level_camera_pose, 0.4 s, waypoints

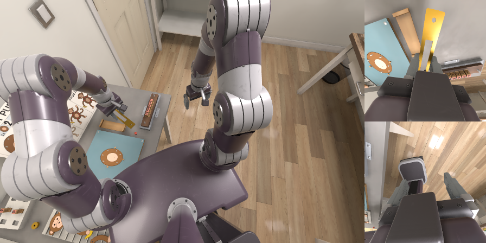R 69 637 396, 0 100 0, 92 0 40, 94. L -316 673 347, -1 100 -1, 61 1 79, 31. Base. Camera 762, 0 91 42, 100 0 0
R517659349500600500592500540094 L421668337499600499561501579031 B500500500

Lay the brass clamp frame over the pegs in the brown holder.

L444668347500600500598500517000
